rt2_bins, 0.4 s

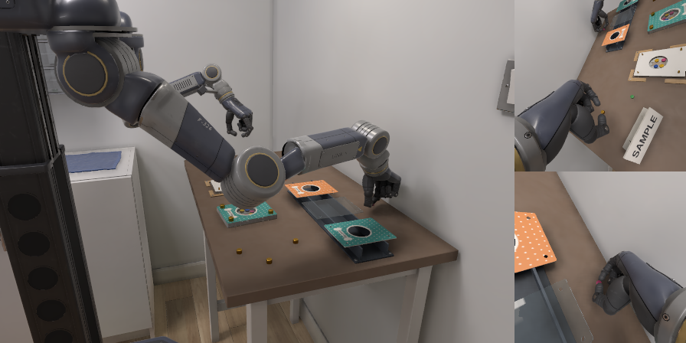R 681 -117 12, 0 0 -100, 82 57 0, 0, tips 18 35 106, 19 56 108, 7 44 69, -10 41 62, -22 40 56. L 432 341 102, 1 0 -100, -71 71 -1, 9, tips 17 -30 107, 18 -64 108, 6 -44 74, -10 -40 66, -22 -39 59. Base. Camera 166 -839 416, 25 90 -34, 96 -27 -1

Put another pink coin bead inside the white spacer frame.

0 97 155 149 128 128 128 255 128 128 128 128 126 128 128 128 127 128 128 128 128 129 127 128 129 128 128 128 128 232 128 128 128 128 128 128 128 128 128 128 128 128 128 128 128 128 128 128
